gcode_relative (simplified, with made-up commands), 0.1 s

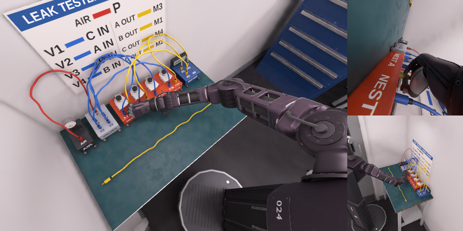R 602 -344 858, 85 -32 -41, 42 89 17, 1, tips 10 28 90, 16 46 92, 5 37 53, -8 34 49, -17 31 46. Base. Camera 353 -13 1525, 5 -45 -89, -98 -19 4

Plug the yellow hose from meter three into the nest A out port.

G91 G1 X-0.2 Y0.4 Z2.2 A-0.2 B0.3 C0.1 S1.1
M100 (thumb) -0.9 -13.9 7.4
M100 (index) -3.5 16.8 7.8
M100 (middle) 0.0 -1.0 3.5
M100 (ring) 0.1 -0.1 3.7
M100 (little) -0.8 0.5 1.4
